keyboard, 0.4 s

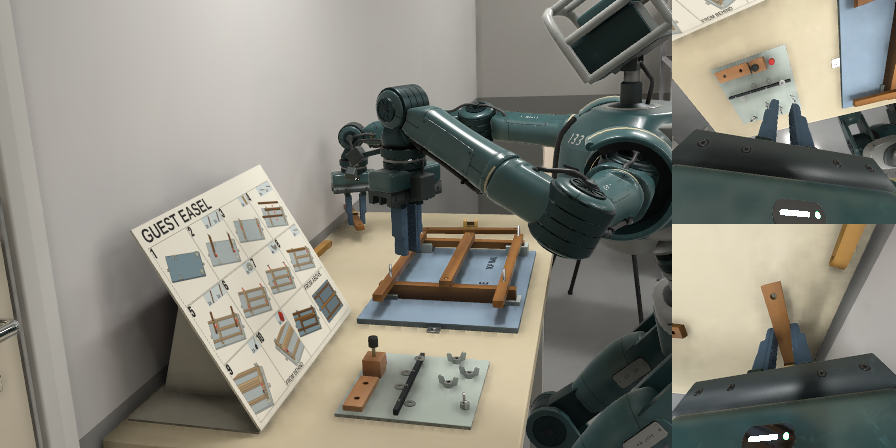R 21 501 1918, 0 100 -1, -99 0 -13, 20. L 88 347 1160, 0 100 0, 74 0 68, 16. Base. Camera 1323, -2 26 97, 100 6 0

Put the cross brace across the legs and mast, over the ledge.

R> d24 r27 s64 q8 x20
